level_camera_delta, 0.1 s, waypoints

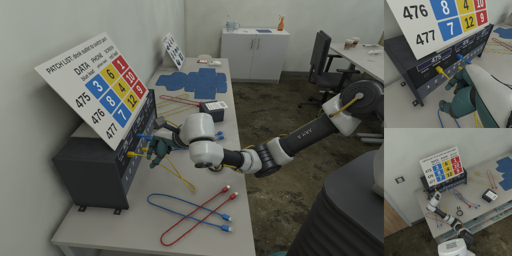R -132 479 496, -50 84 -23, -40 1 92, 14, tips 15 27 124, 15 67 126, 7 43 74, -10 40 66, -22 39 60. Base. Camera 683, 0 58 81, 100 0 0

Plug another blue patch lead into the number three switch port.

R505509481500473495499t499500500i500500500m500500500r500500500l500500500 B500500500
